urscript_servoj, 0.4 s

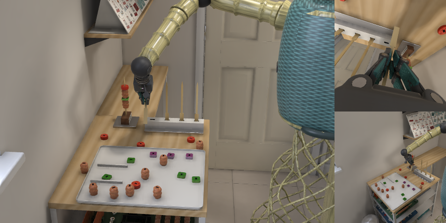R joints 102 17 56 93 86 88 -25, 774 -87 201, 9 -52 -85, 99 16 1, 8. Torso joints 820. Base. Camera 213 1756 1049, 22 -88 -43, -97 -24 0
servoj([1.7784, 0.2996, 0.9823, 1.6190, 1.4978, 1.5347, -0.4403])
rq_move(237)
set_torso([0.820])
set_base([0.000, 0.000, 0.0000])

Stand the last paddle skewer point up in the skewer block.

servoj([1.7829, 0.2602, 0.8551, 1.6317, 1.4186, 1.6690, -0.3919])
rq_move(255)
